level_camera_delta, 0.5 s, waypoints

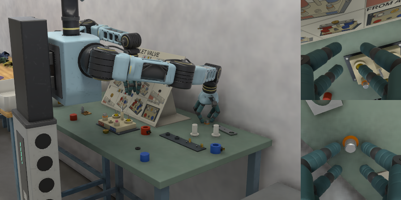R 239 559 1713, -5 97 23, -98 -1 -19, 26, tips 19 -21 131, 19 21 131, -19 21 131, -19 -21 131. L -83 448 1764, 0 100 0, 35 0 -94, 24, tips 19 20 131, 19 -20 131, -19 -19 131, -19 19 131. Base. Camera 1354, 0 27 96, 100 1 0

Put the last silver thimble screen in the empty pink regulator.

R500501500500500500489t500505500i500494500m500495500r500505500 L500500500500500501501t500500501i500501500m500500500r500500500 B500500500
